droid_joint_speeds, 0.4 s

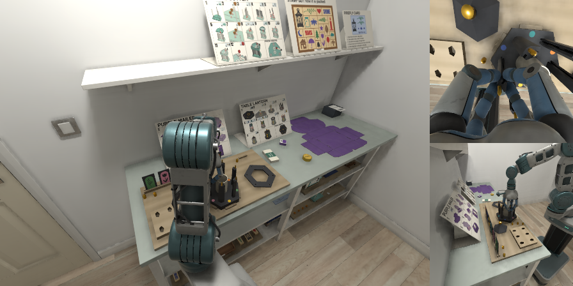R joints 1 43 5 118 0 58 98, 454 -225 149, 0 0 -100, -79 -61 0, 14, tips 0 -14 157, 17 0 157, 0 19 157, -16 0 157. Torso joints 583. Base. Camera 8 107 752, 63 -52 -58, -64 -77 0

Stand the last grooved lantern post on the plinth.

[0.00, 0.00, -0.01, -0.01, 0.00, 0.02, 0.00, 0.85, 0.000, -0.050, 0.018, 0.077, -0.010, 0.040, -0.003, 0.081, 0.043, -0.077, -0.010, 0.041, 0.000, 0.000, 0.000, 0.000]
